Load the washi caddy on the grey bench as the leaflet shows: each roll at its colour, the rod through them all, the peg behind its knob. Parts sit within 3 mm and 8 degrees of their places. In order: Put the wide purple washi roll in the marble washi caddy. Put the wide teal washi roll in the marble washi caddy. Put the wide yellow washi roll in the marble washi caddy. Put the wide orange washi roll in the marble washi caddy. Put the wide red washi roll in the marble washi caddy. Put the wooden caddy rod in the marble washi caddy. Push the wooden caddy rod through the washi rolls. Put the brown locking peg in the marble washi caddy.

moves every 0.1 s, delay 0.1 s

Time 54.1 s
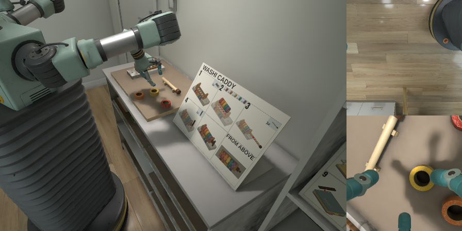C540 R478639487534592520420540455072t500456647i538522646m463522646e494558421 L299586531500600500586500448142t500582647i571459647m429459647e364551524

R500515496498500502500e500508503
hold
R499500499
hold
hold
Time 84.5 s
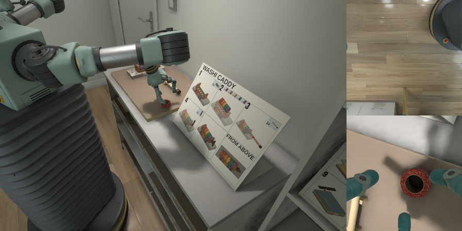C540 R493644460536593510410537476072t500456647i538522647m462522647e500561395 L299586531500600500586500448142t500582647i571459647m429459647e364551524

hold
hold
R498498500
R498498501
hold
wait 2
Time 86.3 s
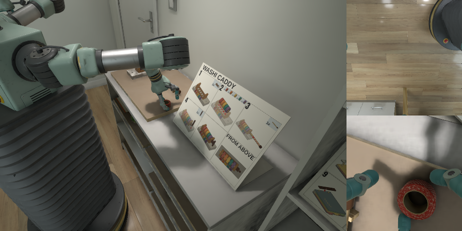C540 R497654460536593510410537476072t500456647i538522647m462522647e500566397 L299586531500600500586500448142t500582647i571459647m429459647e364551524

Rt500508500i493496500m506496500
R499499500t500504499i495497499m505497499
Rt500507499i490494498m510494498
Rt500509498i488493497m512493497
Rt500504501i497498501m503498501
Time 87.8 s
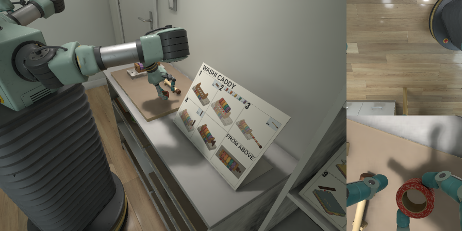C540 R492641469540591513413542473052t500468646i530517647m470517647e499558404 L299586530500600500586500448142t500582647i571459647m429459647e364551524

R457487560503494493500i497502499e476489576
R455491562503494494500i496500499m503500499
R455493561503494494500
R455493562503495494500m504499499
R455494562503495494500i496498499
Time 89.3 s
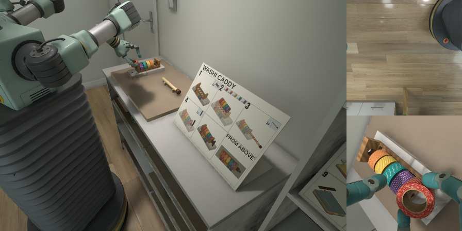C540 R448634539556577531433564462051t500467646i530516647m470516647e454558470 L299587531500600500586500448142t500582647i571459647m429459647e364551524

Rm507499499
hold
hold
Rm508499498
hold
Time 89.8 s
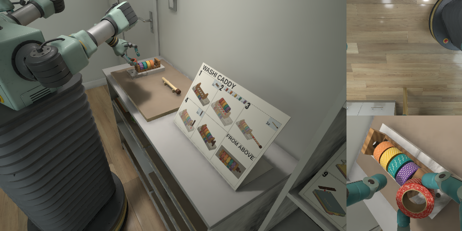C540 R447633541556577532434564462051t500467646i529516647m470516647e453558471 L299586531500600500586500448142t500582647i571459647m429459647e364551524

Ri493500498
Rm508499498
R501499497i492500498
Rm509499498
Ri492499499
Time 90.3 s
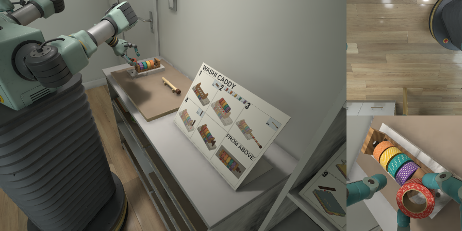C540 R447634540556577532434564462051t500467646i530517646m470516647e453558471 L299586531500600500586500448142t500582647i571459647m429459647e364551524

Rm509500498
hold
Ri491499498
Rm509499497
R501501499i490498498
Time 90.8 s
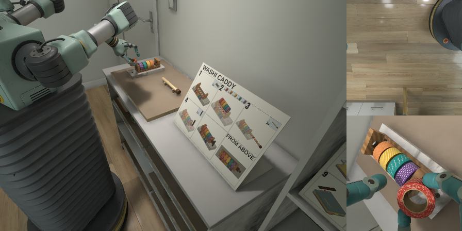C540 R447634540556577532434564462051t500467646i530517647m471517647e453558471 L299586531500600500586500448142t500582647i571459647m429459647e364551524

R500505499
R500510499
R500513499
R500514499i489498497
R500513499
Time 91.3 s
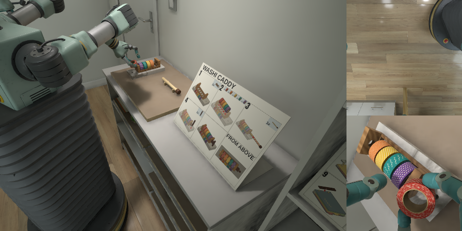C540 R447637541556577532434564462051t500467646i530517647m471517646e453561471 L299586531500600500586500448142t500582647i571459647m429459647e364551524

R501512499
R504511500
R505508501m510498498
R506505502
R503501500
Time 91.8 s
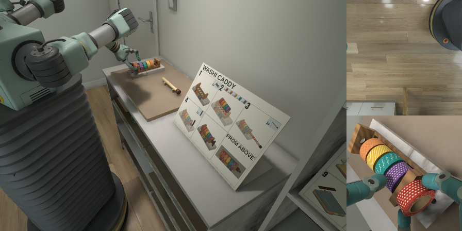C540 R448642541556577532434564462051t500467646i529517646m471517646e453564472 L299587531500600500586500448142t500582647i571459647m429459647e364551524

R497496497m510498498
R493485494501500498500
R493471494503500496500m511498498
R496462496504500494500
R502459500505500493500
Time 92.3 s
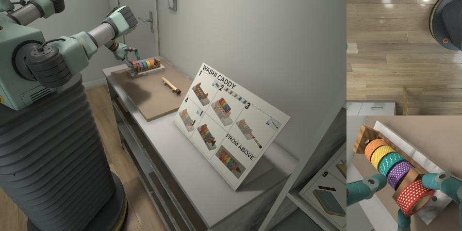C540 R447636540558574534436567463051t500467646i529516646m470517647e452560472 L299586531500600500586500448142t500582647i571459647m429459647e364551524

R514466507504501494500i489499498
R529477516m512497497
R543488524
R553495530
R557499533m512498497
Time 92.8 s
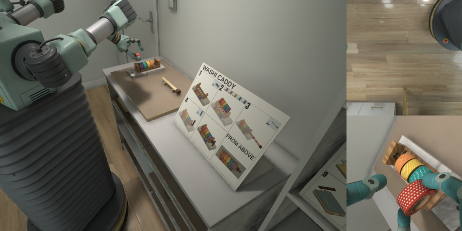C540 R457627547562570535439571466051t500467646i529517647m471517647e454557470 L299586531500600500586500448142t500582647i571459647m429459647e364551524

R557501533
R550504528
R539508521i488498497
R526509513m513498497
hold
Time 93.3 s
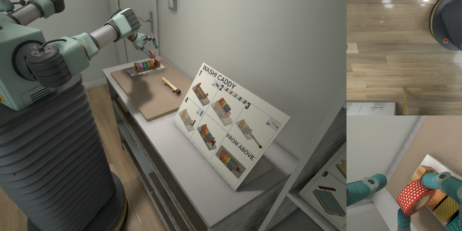C540 R476629557562570535439571466051t500467646i529517647m471517647e455565471 L299586531500600500586500448142t500582647i571459647m429459647e364551524

R506503502
hold
Ri488498496m513498496
Ri487498496
hold
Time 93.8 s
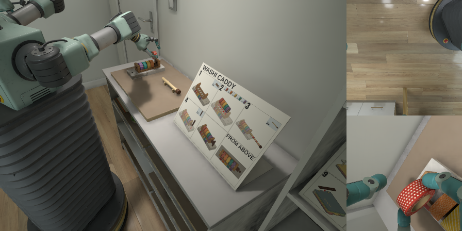C540 R478631558562570535439572466051t500467646i529517647m471516647e455567471 L299586531500600500586500448142t500582647i571459647m429459647e363551524

R500500498500499500500
R499503498499498502500
R499508498498498503500
R500514498498499504500
R501518499498499503500
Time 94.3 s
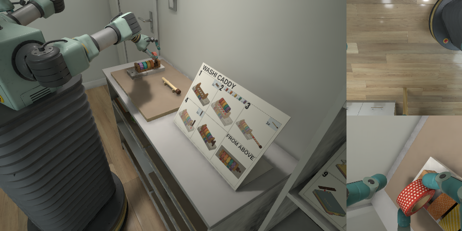C540 R477633558560572535438570464051t500467646i529517647m471516647e456568471 L299586531500600500586500448142t500582647i571459647m429459647e363551524

R501518499498500503500i486498496
R500514499
R500508498
hold
hold
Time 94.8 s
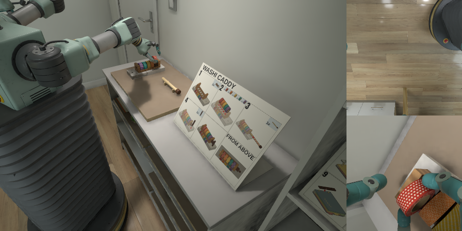C540 R477638558558574534436567463051t500467646i529517647m471516647e455572471 L299586531500600500586500448142t500582647i571459647m429459647e364551524

hold
R501501498500500501500
R501502498
R501504499499500502500i486498496m514499496
R501504499499499502500
R500505499499499502500i485497496
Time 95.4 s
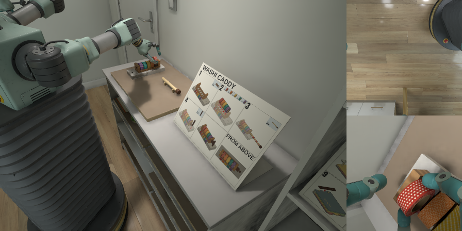C540 R478640558557575534435566462051t500467646i529517647m471517647e455573472 L299586531500600500586500448142t500582647i571459647m429459647e364551524

R501504498
R502503498500500500500
R502502499501500499500
R501503499502500497500
R500503498502500497500m514498496
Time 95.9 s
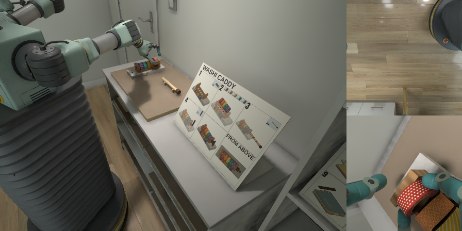C540 R478642558557575534435566462051t500467646i529517646m471517647e455575472 L299586531500600500586500448142t500582647i571459647m429459647e364551524

R500503498502500497500
R500501498
hold
Rm515498496
Ri485498496
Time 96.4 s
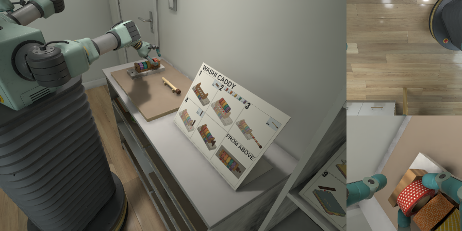C540 R478642558559573535437568463051t500467646i529517646m471517647e454575472 L299586531500600500586500448142t500582647i571459647m429459647e364551524

hold
R501499498
R500501497502500497500i484498496
R499503496504501494500t500495500i488500497m511500497
R498503496504501494500t500489500i495504498m504504498
Ri497505498m503505498
R499500498502500498500i499505498m502505498
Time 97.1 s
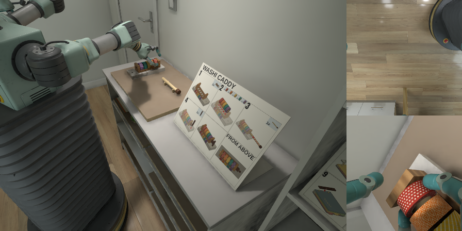C540 R477643558563569537441573466059t500458646i529519646m470519646e454576472 L299586531500600500586500448142t500582647i571459647m429459647e364551524

Ri500504499m500504499
Ri501503500m499504499
Ri502503500m498503500
Ri503502500m497502500
R500496498i505501501m495500501
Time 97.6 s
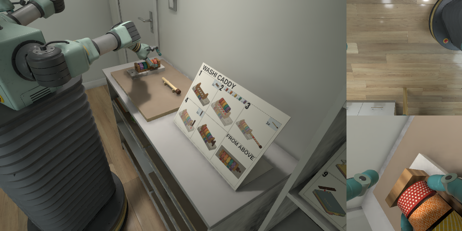C540 R477644558563568537441573466066t500457646i532524645m468524645e454576472 L299586531500600500586500448142t500582647i571459647m429459647e364551524

R500489498i506499501m495498501
R501477498500500500500m496498501
R501461498
R500447498
R500446498
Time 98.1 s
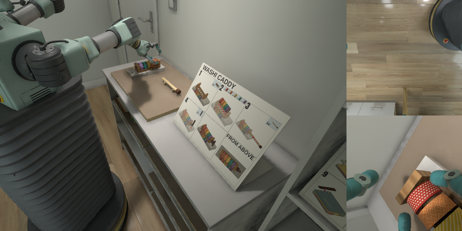C540 R478635558563568537441573466071t500457646i537522646m463522646e456569471 L299586531500600500586500448142t500582647i571459647m429459647e363551524

R499452498
R500468498
hold
hold
hold
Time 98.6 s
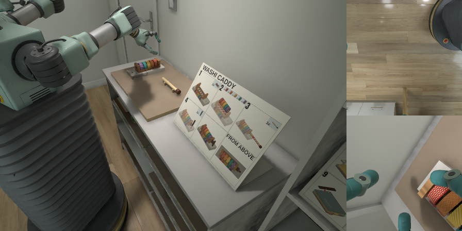C540 R477622558563568537441573466071t500456646i538522646m463522646e456561470 L299586531500600500586500448142t500582647i571459647m429459647e363551524

hold
R500498498
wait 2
B502504500
B508515500
B516528500
B521537500
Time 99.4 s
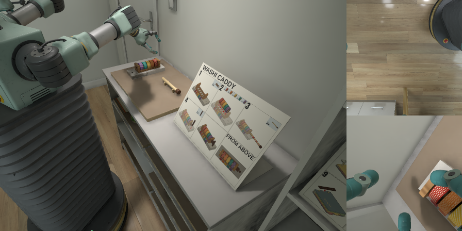C540 R476622560563568538441573466071t500456646i538522646m463522646e453562475 L298585533500600501586501448142t500582647i571459647m429459647e360551529

B520536500
B515527500
B507513500
hold
hold
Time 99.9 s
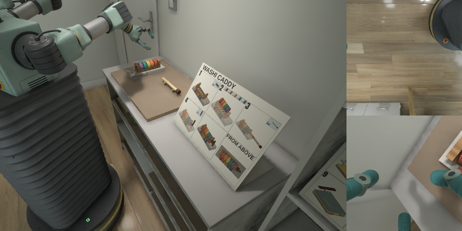C540 R466623577564568537442573465071t500456646i538522646m463522646e448561486 L288588550501600499586499448142t500582647i571459647m429459647e355551540

hold
hold
hold
hold
hold
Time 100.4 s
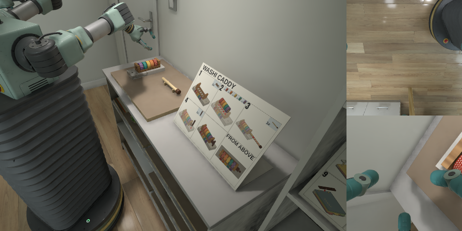C540 R468623575563568537441573466071t500456646i538522646m463522646e447562486 L289587548500600500586500448142t500582647i571459647m429459647e354551540

hold
hold
hold
hold
hold
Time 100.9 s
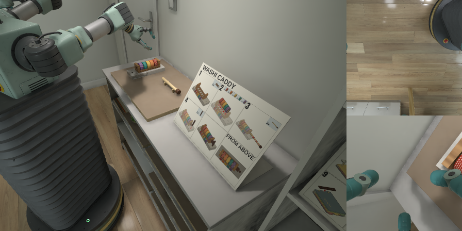C540 R468622574563568537441573466071t500456646i538522646m463522646e447561486 L290586547500600500586500448142t500582647i571459647m429459647e354551540

hold
R505500487499500502500t500505500i496497500m504497500
R511502475497500505500t500512500i490494500m510494500
R520505459494500510500i490494500
R525508448492500513500t500510500i491494500m509495500
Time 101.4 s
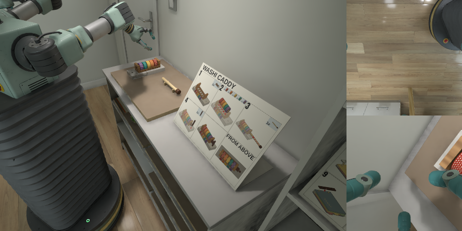C540 R469623571561570536439571465058t500464646i532519646m468519646e452560482 L289587548500600500586500448142t500582647i571459647m429459647e354551540

R530509440491500515500t500503499i496497499m504498499
R531511435490500516500t500502500i499499500m501499500
R531511434490500516500t500502500i498499500m502499500
R531511434489500516500t500505499i494497499m506497499
R531511434489500516500t500501500i499500500m501500500
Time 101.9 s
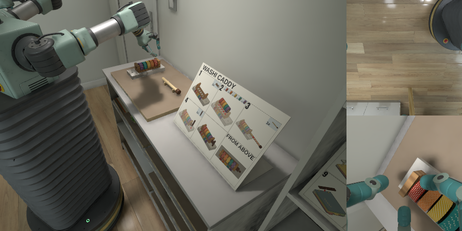C540 R480628547546585527427553458044t500471646i526515646m474515646e471558463 L290586547500600500586500448142t500582647i571459647m429459647e354551540

R531511435489500517500t500503499i495497499m504497499
R531511435490500517500t500498501i502501501m498501501
R531511435490500517500
R531511434490500516500
R531511434489500516500
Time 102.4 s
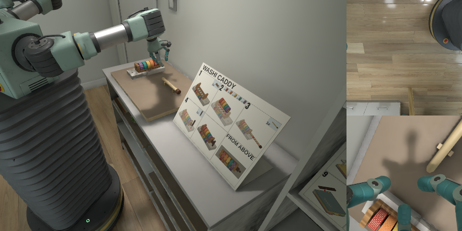C540 R490633522526595515418530452041t500472646i524514646m476514646e484560442 L290586547500600500586500448142t500582647i571459647m429459647e354551540

R531512434489500516500
R530511437490500516500
R526510444491500514500
R520508455493500511500
R513504471495500507500
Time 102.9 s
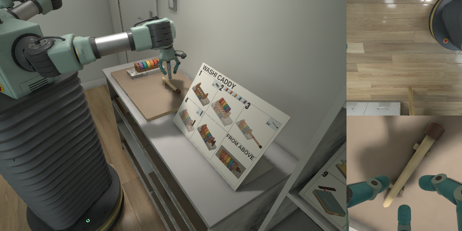C540 R501638497505600503414506450042t500471647i525515646m475515646e489563426 L290586547500600500586500448142t500582647i571459647m429459647e354551540

R506501484
hold
hold
hold
hold
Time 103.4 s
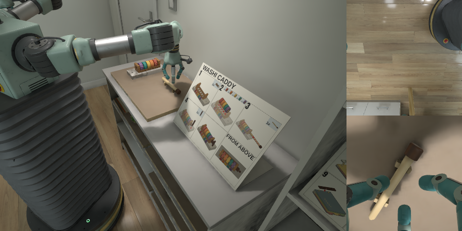C540 R503639491500600500414500450042t500471647i525515646m475515646e489563424 L290586547500600500586500448142t500582647i571459647m429459647e354551540

hold
hold
hold
R498499500
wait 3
R495503505
R492509510
R489515516
R488519518500501500500
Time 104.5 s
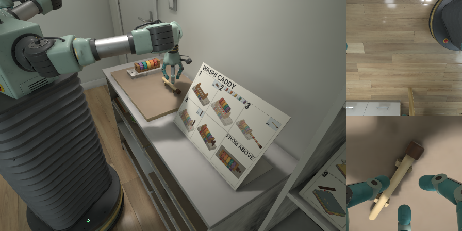C540 R502641493500600500414500450042t500471647i525515646m475515646e489564426 L290586547500600500586500448142t500582647i571459647m429459647e354551540

R490519514
R493518509
R496517504
R498516501
R499514499
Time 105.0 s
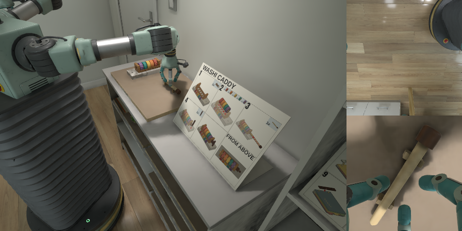C540 R499648498500600500413500450042t500471647i525515646m475515646e488569431 L290586547500600500586500448142t500582647i571459647m429459647e354551540

R499512499
hold
hold
R499500500
Rt500504500i497498500m503498500
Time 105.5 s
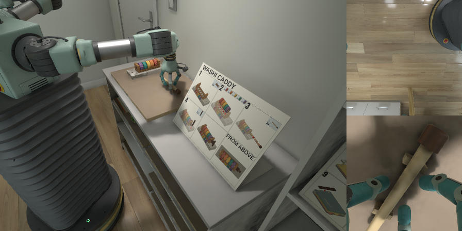C540 R499653498500600500413500450042t500471647i525515646m475515646e488571432 L290586547500600500586500448142t500582647i571459647m429459647e354551540

Rt500505500i496498500m504498500
Rt500505500i496498500m504498500
Rt500505500i496498500m504498500
Rt500505500i496497500m504498500
Rt500505500i496497500m504498500
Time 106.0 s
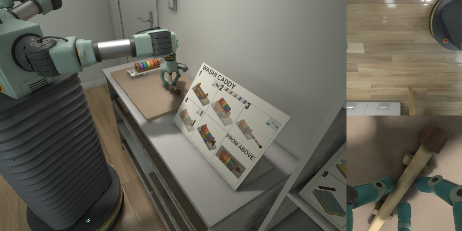C540 R499653498500600500413500450029t500479647i520512647m480512646e488571432 L290586547500600500586500448142t500582647i571459647m429459647e354551540

Rt500505500i496497500m504497500
Rt500502500i496498500m504497500
Rt500499500i496498500m504497500
Ri495497500m500499500
Ri495497500m499500500
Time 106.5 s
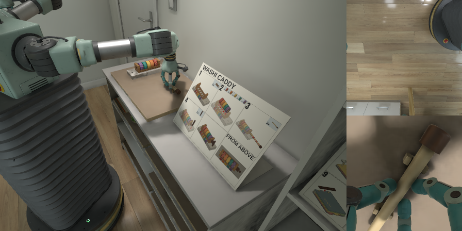C540 R499653498500600500413500450021t500479647i515509647m485509647e488571432 L290586547500600500586500448142t500582647i571459647m429459647e354551540

Ri495497500
Ri495496499
Ri495496499
Ri494496499
Ri495496499
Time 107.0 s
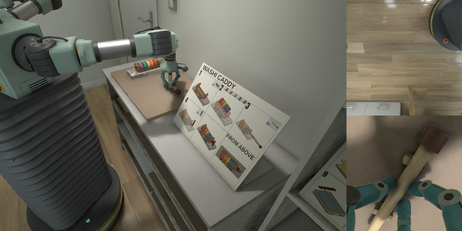C540 R499653498500600500413500450019t500479647i510507648m483509647e488571432 L290586547500600500586500448142t500582647i571459647m429459647e354551540

Ri494495499
Rt500504498i496495497m504498498
Rt500509496i490492493m510494495
Rt500514494i485489488m515491492
R499497499t500514494i485488489m514492493
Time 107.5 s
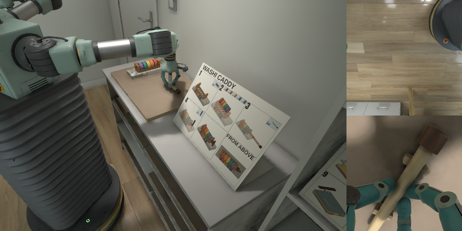C540 R499653498500600500413500450010t500480646i503506645m490506644e488571432 L290586547500600500586500448142t500582647i571459647m429459647e354551540

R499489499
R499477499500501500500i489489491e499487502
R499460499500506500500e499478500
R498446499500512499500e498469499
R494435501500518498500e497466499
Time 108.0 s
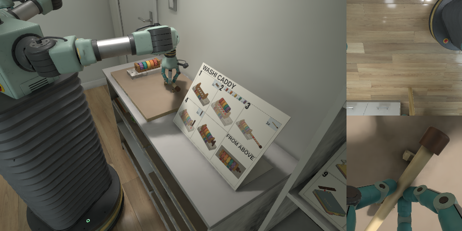C540 R499643498500600500411500454008t500481646i502506645m491506644e488565430 L290586547500600500586500448142t500582647i571459647m429459647e354551540

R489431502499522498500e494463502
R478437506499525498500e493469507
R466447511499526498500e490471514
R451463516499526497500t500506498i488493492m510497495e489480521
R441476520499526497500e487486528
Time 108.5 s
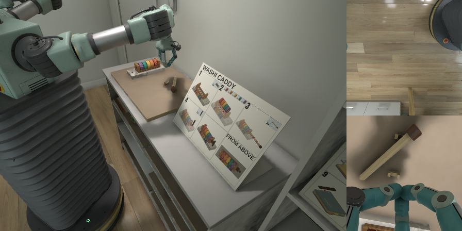C540 R491621501503600499401503485000t500489643i503501644m491501643e486553432 L290586547500600500586500448142t500582647i571459647m429459647e354551540

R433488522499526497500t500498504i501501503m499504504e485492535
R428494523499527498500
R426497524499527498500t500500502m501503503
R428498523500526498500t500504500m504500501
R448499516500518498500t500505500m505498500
